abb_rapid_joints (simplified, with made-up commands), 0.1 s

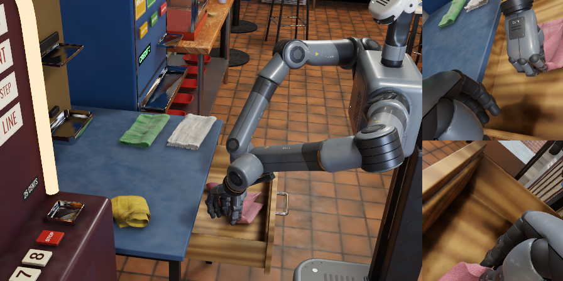R joints 110 -3 -140 70 -134 -17 -100, 468 138 679, 0 -3 -100, 10 99 -3, 0, tips 17 36 124, 24 52 125, 6 51 124, -13 48 121. L joints 59 98 -81 122 99 -33 -21, 487 311 803, -5 9 -99, -62 78 10, 38, tips 17 -20 123, 26 -74 125, 6 -74 124, -15 -74 121. Torso joints 572. Base. Camera 403 1498 1705, 10 -87 -48, -99 -14 3
T_ROB_R: MoveAbsJ [110.0,-2.9,-139.6,70.1,-134.2,-17.5,-100.4], v10, fine, tool0;
T_ROB_R: g_MoveTo 0.0;
T_ROB_R: Set_thumb [17.0,35.5,123.9];
T_ROB_R: Set_index [23.9,51.9,125.4];
T_ROB_R: Set_middle [5.6,51.4,124.3];
T_ROB_R: Set_ring [-12.6,48.0,121.1];
T_ROB_L: MoveAbsJ [58.6,97.7,-80.8,122.1,98.5,-33.0,-20.8], v10, fine, tool0;
T_ROB_L: g_MoveTo 37.9;
T_ROB_L: Set_thumb [16.8,-19.7,123.4];
T_ROB_L: Set_index [26.0,-73.9,124.5];
T_ROB_L: Set_middle [5.6,-74.2,124.3];
T_ROB_L: Set_ring [-15.0,-74.0,121.2];
Set_torso [571.8];
Set_base [0.0,0.0,0.0];

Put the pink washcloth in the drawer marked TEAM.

T_ROB_R: MoveAbsJ [109.1,-2.9,-138.9,69.2,-136.4,-17.3,-99.2], v40, fine, tool0;
T_ROB_R: Set_thumb [21.2,70.4,107.2];
T_ROB_R: Set_index [21.9,29.9,114.4];
T_ROB_R: Set_middle [5.6,42.2,119.2];
T_ROB_R: Set_ring [-13.1,48.2,121.0];
T_ROB_L: MoveAbsJ [58.7,97.1,-80.5,121.1,100.7,-33.8,-24.0], v40, fine, tool0;
T_ROB_L: g_MoveTo 37.6;
T_ROB_L: Set_thumb [16.9,-19.8,123.7];
T_ROB_L: Set_index [26.2,-73.8,124.5];
T_ROB_L: Set_middle [5.6,-74.1,124.4];
T_ROB_L: Set_ring [-15.2,-73.9,121.2];
